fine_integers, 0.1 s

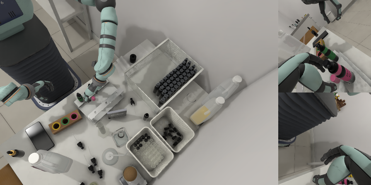R 434 -41 91, 29 14 -95, -60 80 -6, 38, tips 13 14 105, 20 64 106, 5 65 105. L 562 117 57, 0 0 -100, -14 99 0, 40, tips 12 -13 105, 20 -66 105, 5 -65 106. Base. Camera 917 9 928, -23 32 -92, 66 74 9
43421,-4141,9122,-9082,26694,571,3791,1278,1410,10451,2029,6423,10572,519,6501,10500,56218,11739,5674,-2129,31303,52,3955,1246,-1322,10473,2014,-6587,10538,533,-6487,10552,0,0,0

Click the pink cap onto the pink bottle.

43421,-4139,9120,-9083,26696,568,3806,1283,1385,10452,2028,6434,10572,517,6507,10497,56254,11755,4194,-2125,31302,56,2971,1241,-1750,10472,1977,-6010,10571,534,-5884,10554,9,7,2
